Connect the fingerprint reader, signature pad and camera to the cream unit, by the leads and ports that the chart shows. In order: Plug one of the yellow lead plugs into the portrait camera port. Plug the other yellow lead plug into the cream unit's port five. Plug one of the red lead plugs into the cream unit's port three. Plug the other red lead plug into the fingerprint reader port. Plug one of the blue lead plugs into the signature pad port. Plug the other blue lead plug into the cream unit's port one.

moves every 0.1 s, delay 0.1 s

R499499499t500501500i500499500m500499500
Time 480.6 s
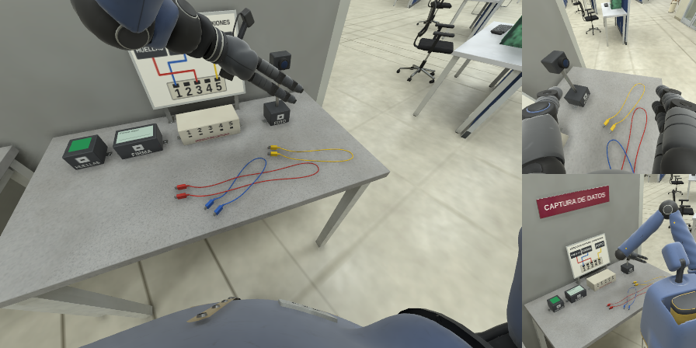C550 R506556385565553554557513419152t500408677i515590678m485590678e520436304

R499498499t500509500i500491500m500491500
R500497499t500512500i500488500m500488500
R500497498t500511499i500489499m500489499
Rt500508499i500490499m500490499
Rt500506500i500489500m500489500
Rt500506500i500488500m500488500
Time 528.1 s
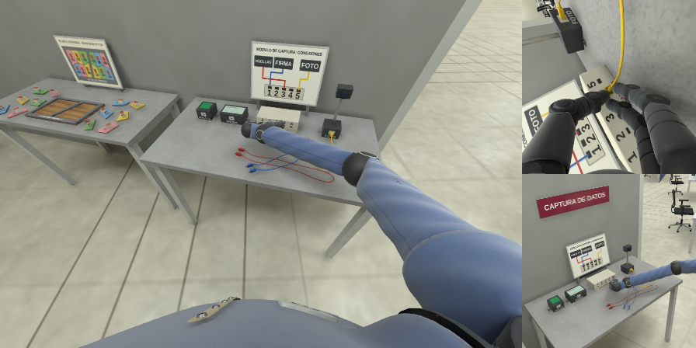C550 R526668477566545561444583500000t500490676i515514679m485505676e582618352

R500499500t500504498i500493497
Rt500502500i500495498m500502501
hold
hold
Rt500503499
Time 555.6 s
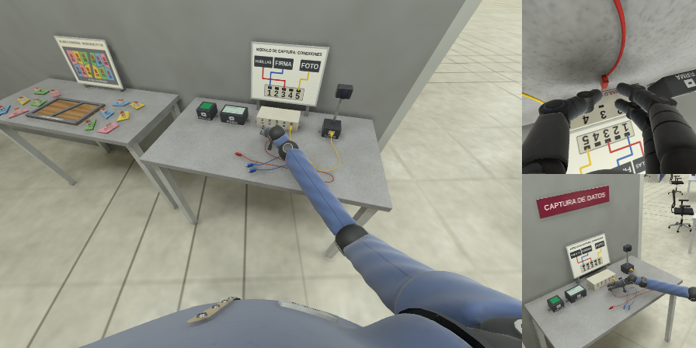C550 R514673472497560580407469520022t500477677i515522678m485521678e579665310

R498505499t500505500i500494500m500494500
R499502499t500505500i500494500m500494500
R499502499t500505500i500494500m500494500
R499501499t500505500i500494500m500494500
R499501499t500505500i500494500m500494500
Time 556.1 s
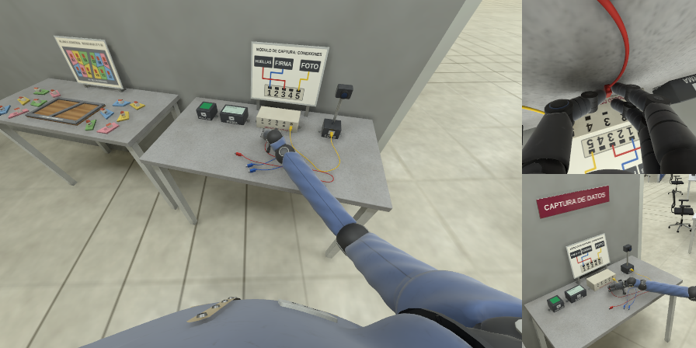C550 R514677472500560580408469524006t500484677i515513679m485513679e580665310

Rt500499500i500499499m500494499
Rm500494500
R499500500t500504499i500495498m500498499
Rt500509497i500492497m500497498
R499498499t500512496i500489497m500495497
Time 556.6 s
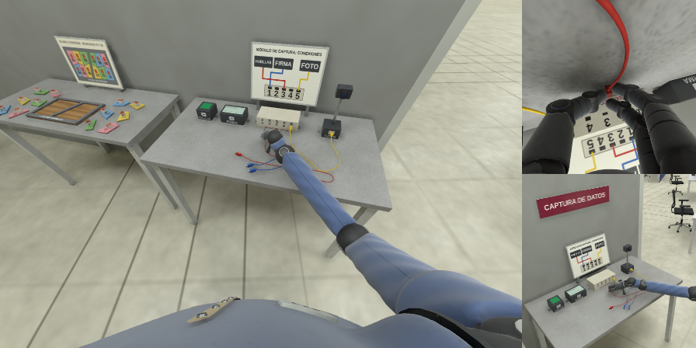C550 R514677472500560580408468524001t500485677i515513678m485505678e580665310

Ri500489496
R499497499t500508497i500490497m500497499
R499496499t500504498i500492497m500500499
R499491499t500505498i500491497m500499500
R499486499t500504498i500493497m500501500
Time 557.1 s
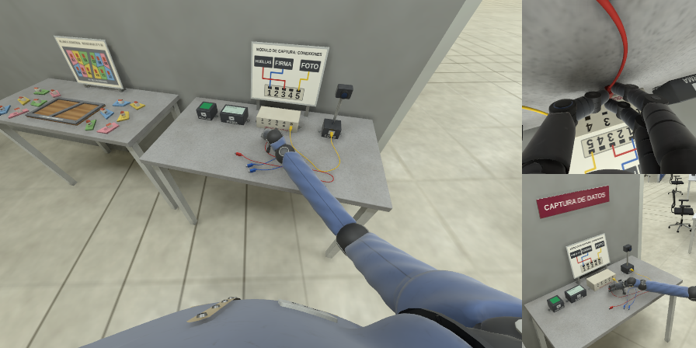C550 R514677472500560580408469524000t500489676i515512679m485503676e580665310

R499483499
R499484499
R499489499i500493498
hold
hold
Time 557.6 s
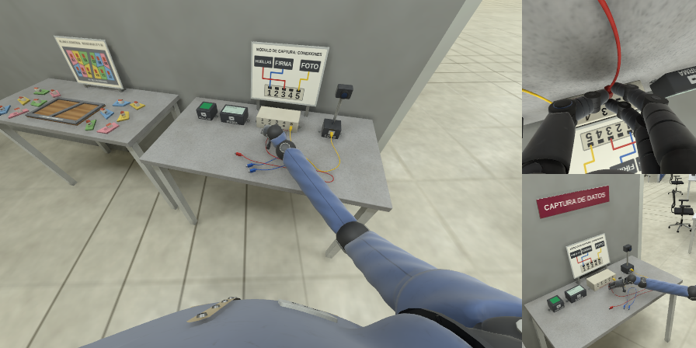C550 R514670472500560580408469524000t500488676i515512679m485504677e580664312

hold
R498496499501500496500
R498493499502500492500
R497490500502500487500
R496489500501500483500
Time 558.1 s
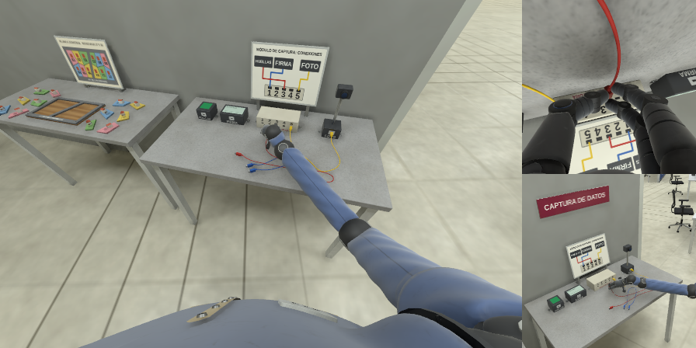C550 R514669472503559581406474523000t500489676i515512679m485504677e584661315

R493488501501500481500m500499500
R491490501500500481500
R490491501499500481500t500506498i500492497
R489492502498501481500t500507497i500491496m500498499
R488494503497501481500t500508497i500490496m500497499
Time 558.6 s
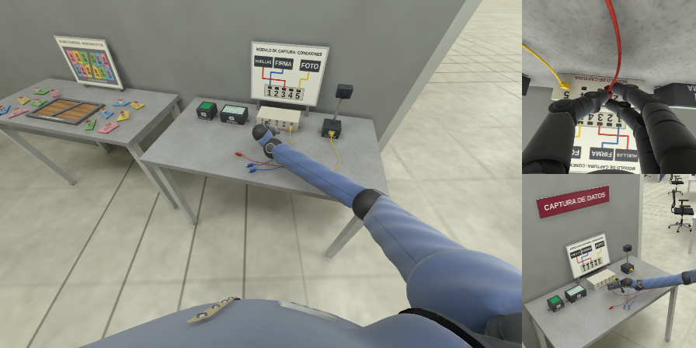C550 R511665473522554581403505523000t500489676i515512679m485504677e593640334

R487495504495501481500
R488497504494502482500t500509496i500489496m500496499
R489498505494502482500
R489500505493502482500m500497498
R490501506492503482500m500497498
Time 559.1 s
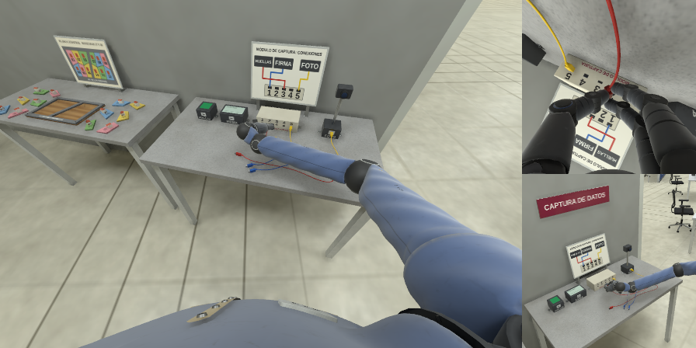C550 R506664475542548577411540524000t500489676i515512679m485502677e583622349

R491503507492503483500
R492503507491503484500
R495505507490503484500
R496505508490503484500
R498505508489503485500
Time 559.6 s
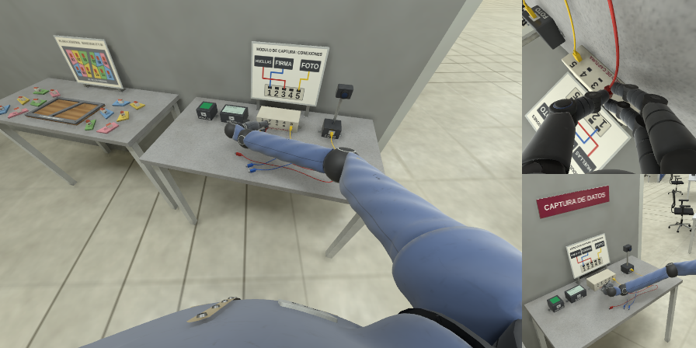C550 R503666479561543567430569519000t500489676i515512679m485502676e564616355

R498505506489503487500
R499504505491503490500
R500502503494502493500
R500500500497501496500
Rt500508497i500490496m500498499
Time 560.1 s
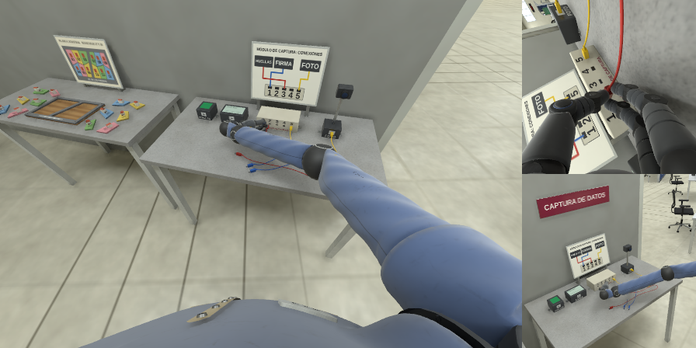C550 R504669483573539557448585509000t500489676i515512679m485502676e547613356

R499498499t500506498i500491497m500499500
hold
Rt500507497
Rt500505498i500492497m500501500
Rm500501500
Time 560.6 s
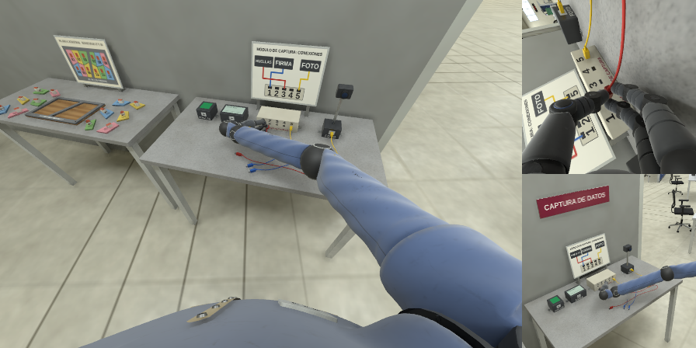C550 R503669483573538556449586508000t500489677i515512680m485503677e546613356

Rm500499500
R501498499m500499500
R507497499
R515496500500501501500
R524496501499501502500
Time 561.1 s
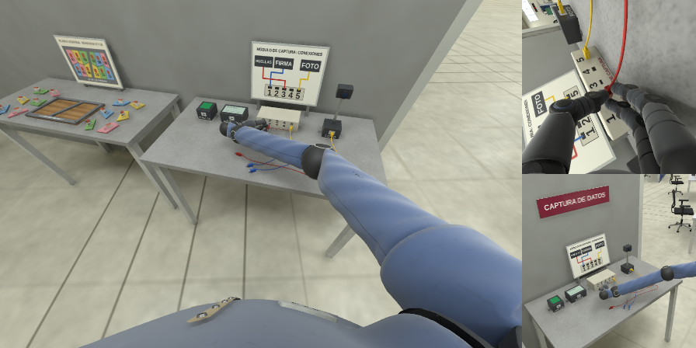C550 R505669483573538556449585508000t500489677i515512680m485503677e547613356

R528496501499501502500
R524496501500501502500
R515496500500501501500
hold
R500498499
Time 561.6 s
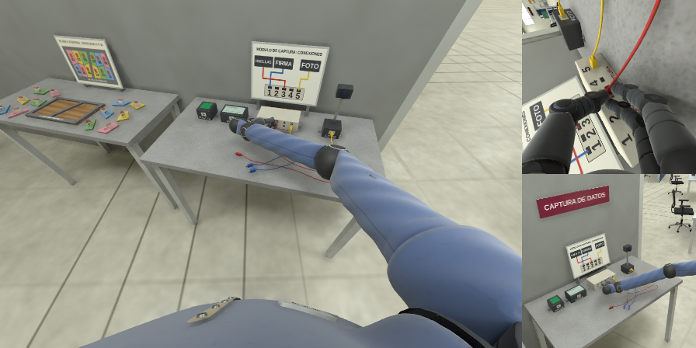C550 R516668484573541555446584509000t500489677i515512680m485503677e558614356

hold
hold
hold
hold
hold
R499501500
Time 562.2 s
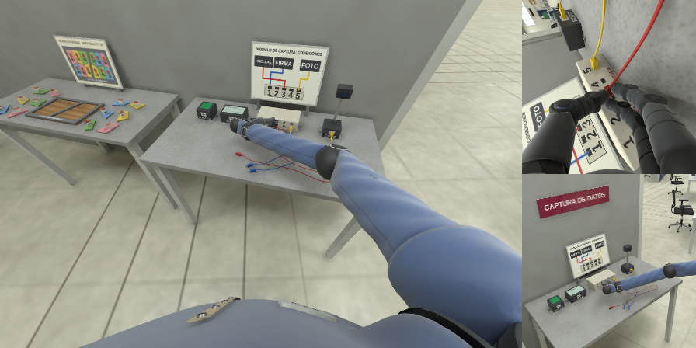C550 R517668484573541554446584509000t500489677i515512680m485503677e559614356

R498503501
R498504500500500501500
R498504500
R499503501
R499501503
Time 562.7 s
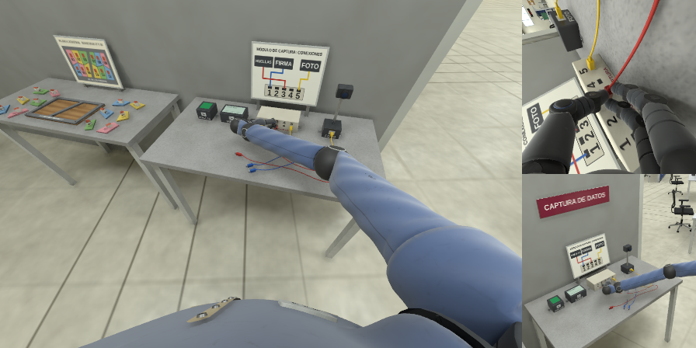C550 R517670484573542554445583509000t500489677i515512680m485503677e557615356

R499499503
R500498503
R501498504
R502498505
R503498506m500499499
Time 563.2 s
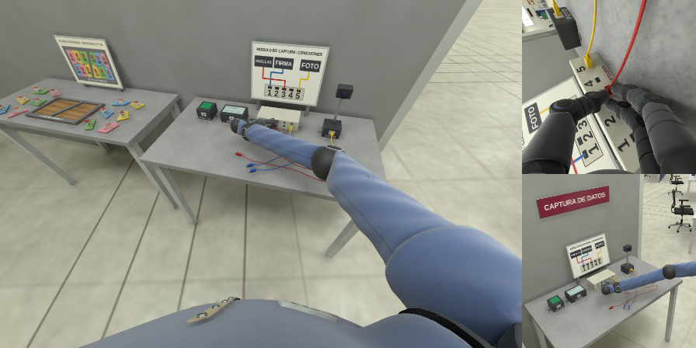C550 R517671486573542554445583509000t500489677i515512680m485503677e555615356

R505499507t500506497i500491496m500498499
R505499508500499500500t500507497i500490496m500497499
R506499508t500508497i500489496m500497499
R505499506t500509496i500488496m500496498
R505498505m500496498
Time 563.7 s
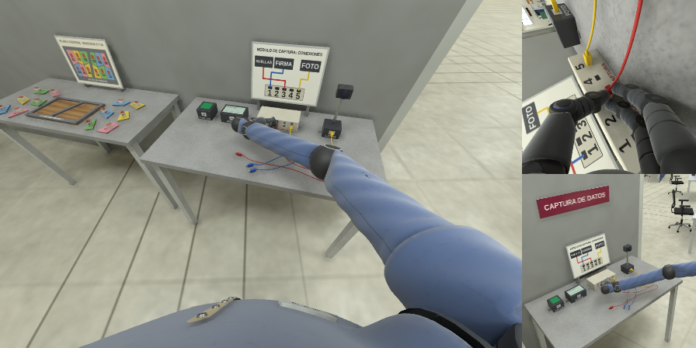C550 R518671489572543554445583508000t500490676i515512679m485503677e554614357

hold
hold
R502498501
R501498497
R500498497t500504498i500493497m500501500
R500498497t500494500i500502498m500511501
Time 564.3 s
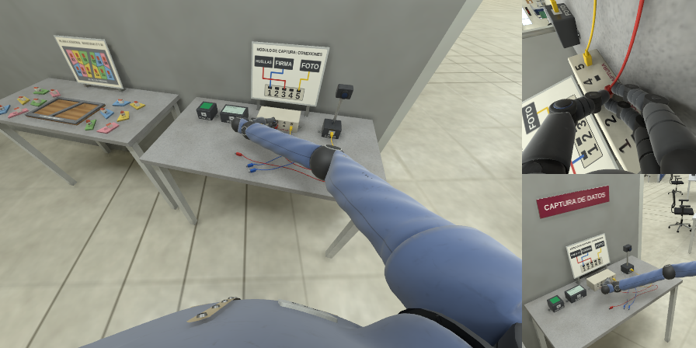C550 R517671488572543554445583508000t500490676i515512679m485503676e555614356

Rt500488501i500508499m500516502
R499497498t500487501i500509499m500516501
Rt500492501i500508500m500510501
R497497499i500504500
R493497498i500501500
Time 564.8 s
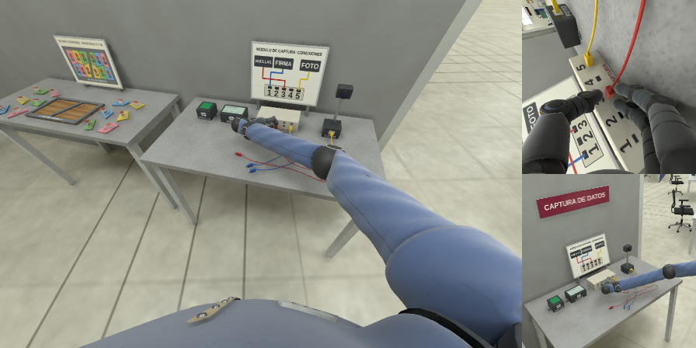C550 R517670488572542555445583508021t500477677i515521678m485519678e555614356

R489496497
R485496495
R485496494
R490497495
hold
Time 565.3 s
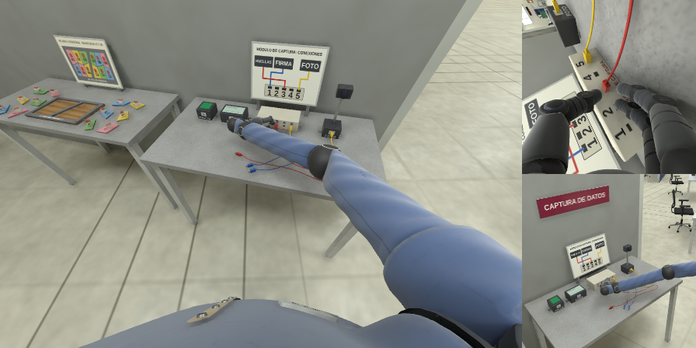C550 R512669486572542555445583508022t500477677i515522678m485521678e552614356

hold
R496493495502497501500
R492488490505494502500
R490485485507490504500
R488486482508486505500
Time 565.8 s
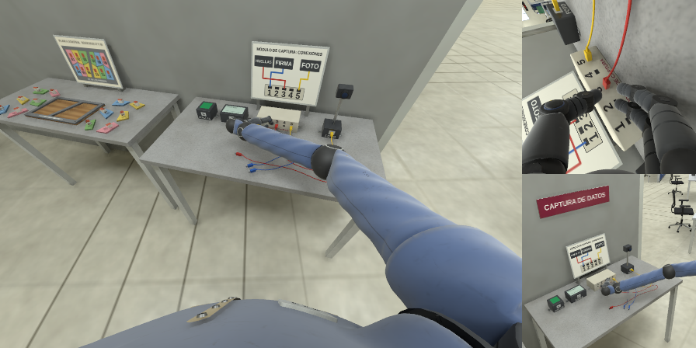C550 R510667484569542559444582508022t500477677i515522678m485521678e557614356

R487488481508484506500
R486490481508483506500
R487491482507483507500
R487492483506482508500e542495494
R487494483505482508500e540498491
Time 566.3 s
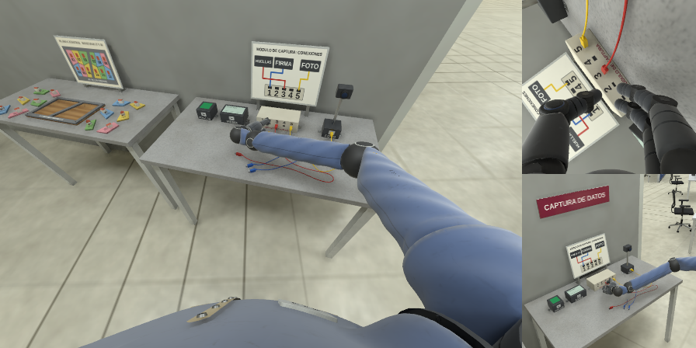C550 R503661475545538581433575502022t500477677i515522678m485521678e582610356

R488495482504482508500
R488494483503482508500
R488495484502482508500
R488496484500481509500
R488496484499481509500
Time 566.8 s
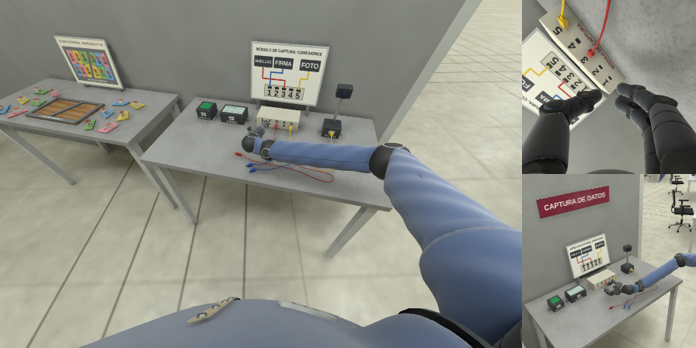C550 R496659467512536592425565484022t500477677i515522678m485521678e602608351

R488497484497481509500
R487497484496481509500
R488498485495482509500e527507481
R489498485494482508500
R488498486492482508500
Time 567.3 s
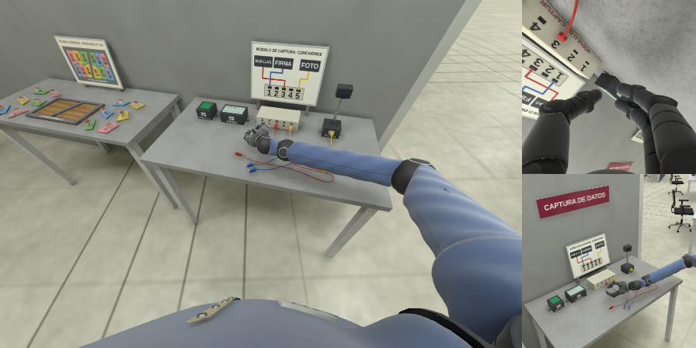C550 R489658460479540589425552459023t500477677i515522678m485521678e618614340

R489500486491483508500
R489500486489483507500
R490501486488484507500
R489500487487485506500
R489501488486485506500
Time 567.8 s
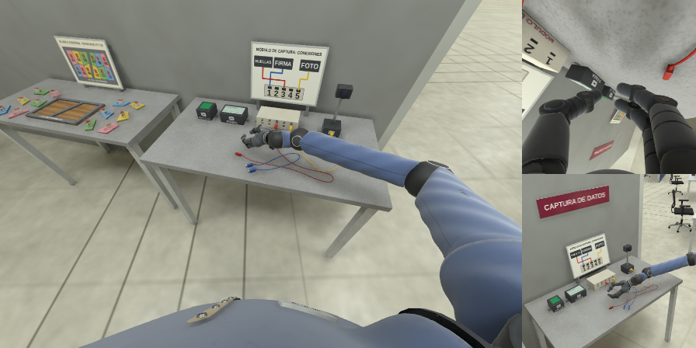C550 R482659452447548570437532429023t500477677i515522678m485521678e625613337

R489501489485485505500
R489502489485486505500
R489502489484487504500e489486514
R490504489483488504500e485486516
R490504490483489503500
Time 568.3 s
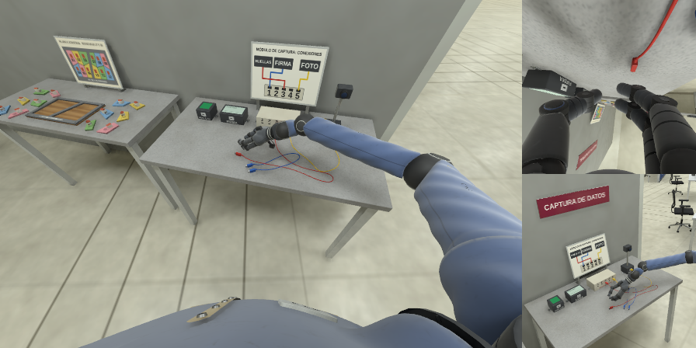C550 R476662445428556540455506411023t500477677i515522678m485521678e623607341

R490507491483489502500
R491508493483489502500
R492511494484491501500
R494510495487493501500
R496508497491495500500
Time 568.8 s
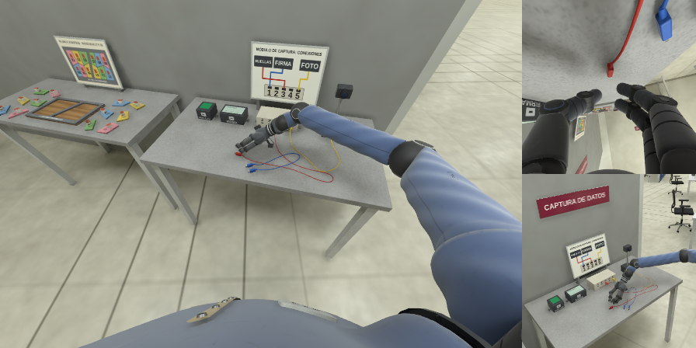C550 R472667440420560509472477407023t500477677i515522678m485521678e611603349

hold
hold
R500499499
R499499499500500500500
hold
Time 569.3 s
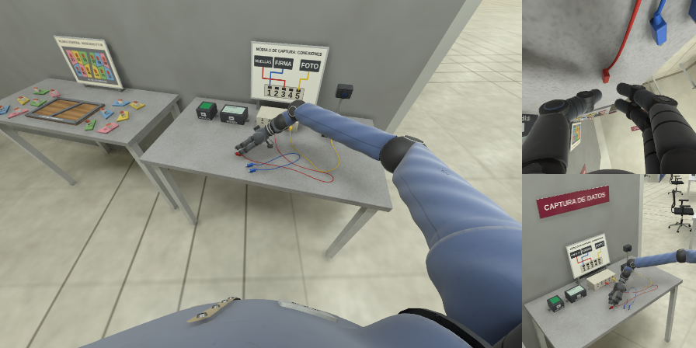C550 R471669439420560500477469408023t500477677i515522678m485521678e607601352

hold
hold
R499506497
R499513494499500499500
R499516495
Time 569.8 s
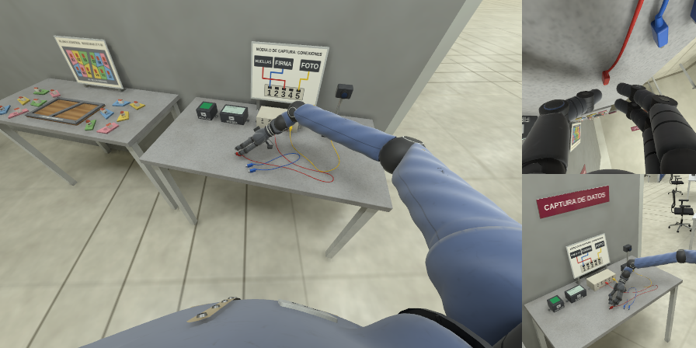C550 R471670439420560500477469408023t500477677i515522678m485521678e606602352

R499513497t500505500i500496500m500495500
R499508498t500506500i500495500
R498503499t500506500i500495500m500494500
Rt500506500i500495500m500494500
R499500499t500506500i500495500m500494500
